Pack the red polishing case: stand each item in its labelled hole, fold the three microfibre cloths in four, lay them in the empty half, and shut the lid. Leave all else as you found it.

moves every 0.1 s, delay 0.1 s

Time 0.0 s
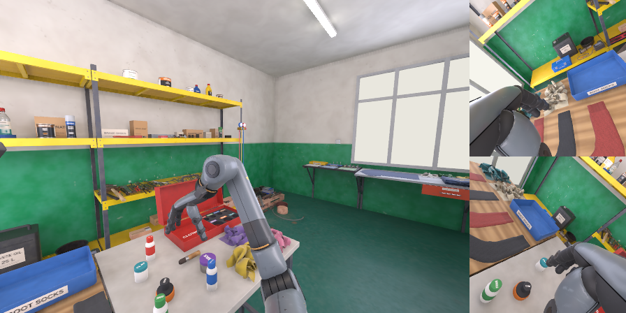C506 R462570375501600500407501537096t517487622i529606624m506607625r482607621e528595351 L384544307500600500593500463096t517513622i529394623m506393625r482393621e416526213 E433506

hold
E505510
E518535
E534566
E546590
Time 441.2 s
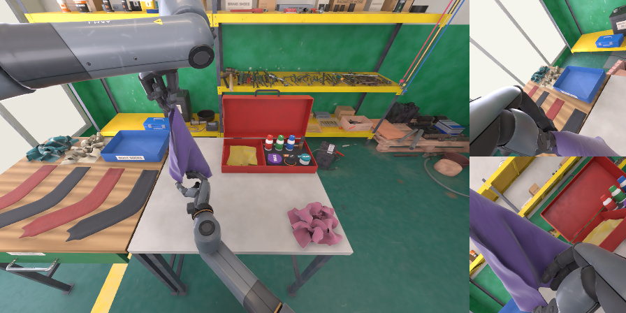C542 R453622352415508553553500585032t517522623i526571624m506571625r487540567e543628247 L454556363499600500592501460000t517456623i524446626m506456623r486457557e408520293 E500542

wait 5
L500499500
R499500500500499500500e503500503 Le501494497
R497500500500497500500e506500507
R496500499500496500500e508500509 L500498500500500499500e501493496
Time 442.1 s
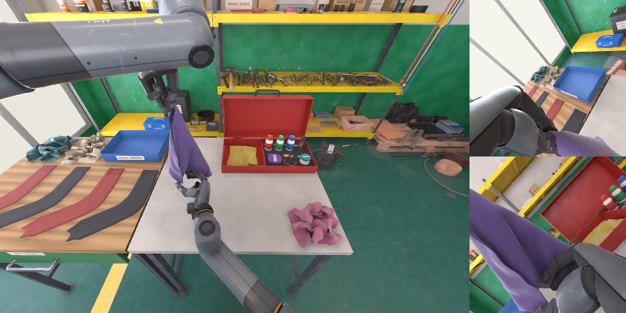C542 R452622352415508552552500586032t517522623i526571624m506571625r487540567e544628248 L454556363499600500592501460000t518456623i524446626m506456623r486457557e409519292 E500542

R495499499500495500500e508500510 Le501492496
R495500500499494500500e508499510 L500498500
R494500500500494500500e507499509 L501498500m500510493e502494497
R495500499500495500500e505499507 L500498500e502492496
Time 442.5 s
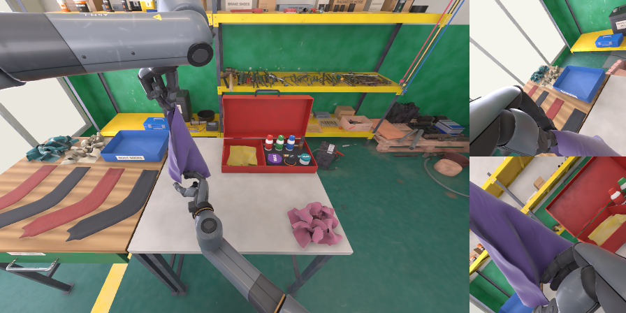C542 R449622352410508544544500590032t517522623i526571624m506571625r487540567e548628252 L454555363500600500592500460000t519455623i524446626m506459621r486457557e409516291 E500542

R497500499e503500504 Le502493496
R498499499500498500500 L500499499
R499500500
hold
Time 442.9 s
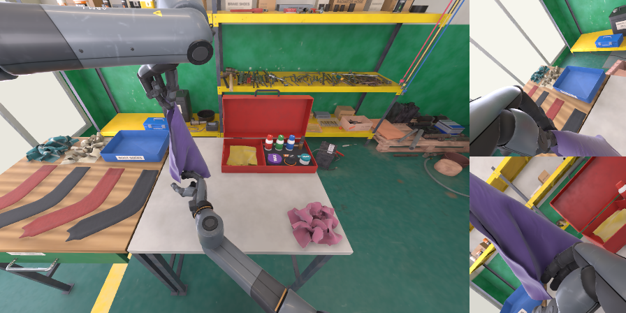C542 R448622351409508540541500591032t517522623i526571624m506571625r487540567e549628254 L454554363500600500592500460000t519455623i524446626m506460621r486457557e410514290 E500542

hold
Lm500509494
hold
hold
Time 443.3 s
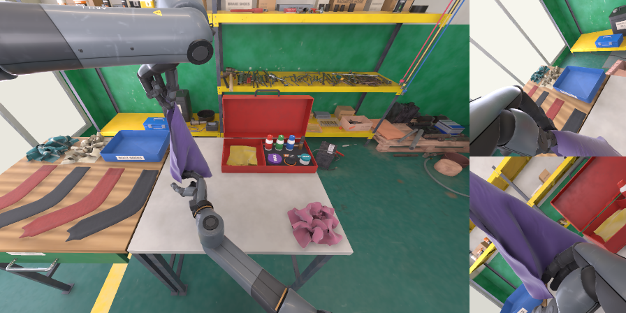C542 R448622351409508540541500591032t517522623i526571624m506571625r487540567e548628254 L454555363500600500592500460000t519455623i524446626m506460621r486457557e410514290 E500542

hold
hold
hold
hold
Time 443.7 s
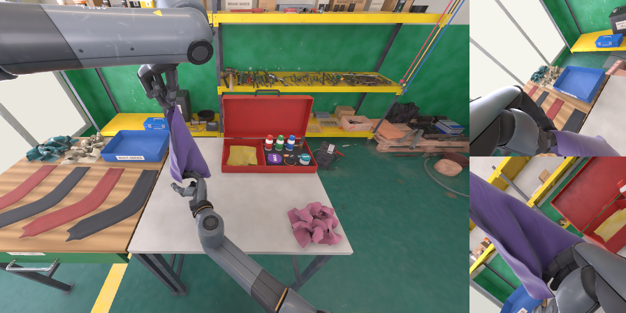C542 R448622351409508540541500591032t517522623i526571624m506571625r487540567e549628254 L454555363500600500592500460000t519455623i524445626m506460621r486457557e410514290 E500542

hold
hold
hold
hold
hold
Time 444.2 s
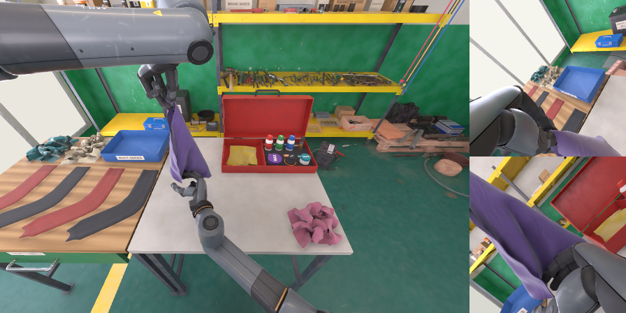C542 R448622351409508540541500591032t517522623i526571624m506571625r487540567e548628254 L454555363500600500592500460000t519455623i524445626m506460620r486457557e410514290 E500542

Rt500504500i500497500m500496500
Rt500505500i500496500m500495500 Le502495498
Ri500496500m500495500
Rt500504500i500496500m500495500
